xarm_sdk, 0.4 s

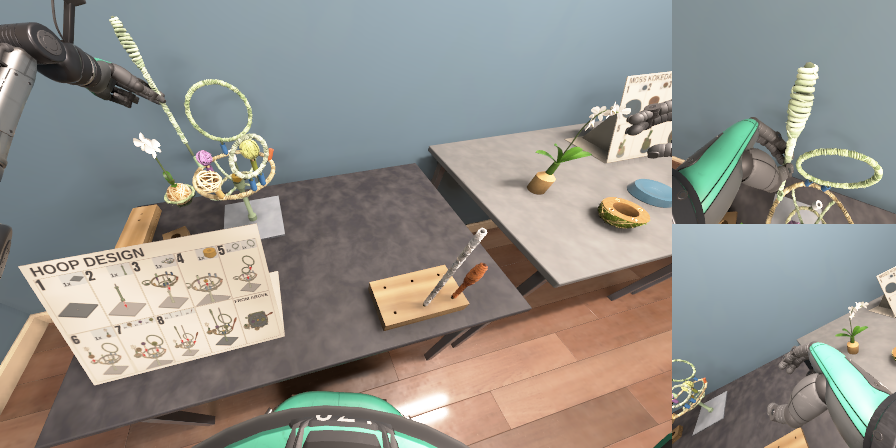R 408 -380 486, 29 79 -54, 94 -34 0, 53, tips 15 13 124, 24 81 125, 7 81 125, -10 40 66, -21 39 59. L 696 457 410, 48 -51 -72, -66 -75 9, 2, tips 14 -37 123, 23 -53 125, 5 -54 125, -10 -43 56, -22 -42 51. Base. Head 3 45. Camera 109 4 638, 66 3 -75, 4 -100 0
right.set_servo_cartesian([407.7, -380.2, 485.6, 179.6, -57.6, 70.4])
right.set_gripper_position(471)
right.move_thumb(14.7, 12.8, 124.3)
right.move_index(23.8, 80.6, 125.2)
right.move_middle(6.8, 81.4, 125.0)
right.move_ring(-9.5, 40.0, 65.8)
right.move_little(-21.1, 38.8, 59.1)
left.set_servo_cartesian([696.2, 457.0, 409.8, 173.1, -43.9, -36.8])
left.set_gripper_position(18)
left.move_thumb(14.1, -36.9, 123.1)
left.move_index(22.8, -53.3, 124.8)
left.move_middle(5.3, -54.4, 124.7)
left.move_ring(-10.0, -43.5, 55.6)
left.move_little(-21.9, -41.9, 50.6)
base.move(0.0, 0.0, 0.0)
head.move(2.5, 44.9)

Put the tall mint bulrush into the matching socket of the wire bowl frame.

right.set_servo_cartesian([407.8, -380.2, 485.5, 179.6, -57.6, 70.4])
right.set_gripper_position(472)
right.move_thumb(14.8, 12.8, 124.3)
right.move_index(23.8, 80.7, 125.2)
right.move_middle(6.8, 81.6, 125.1)
right.move_ring(-9.6, 40.0, 65.8)
right.move_little(-20.9, 38.7, 59.1)
left.set_servo_cartesian([695.0, 457.8, 406.0, 173.8, -46.0, -37.3])
left.set_gripper_position(0)
left.move_thumb(15.9, -56.9, 114.7)
left.move_index(21.3, -43.5, 120.9)
left.move_middle(5.3, -43.7, 119.0)
left.move_ring(-10.1, -43.7, 55.5)
left.move_little(-21.5, -41.9, 50.5)
head.move(2.6, 44.8)
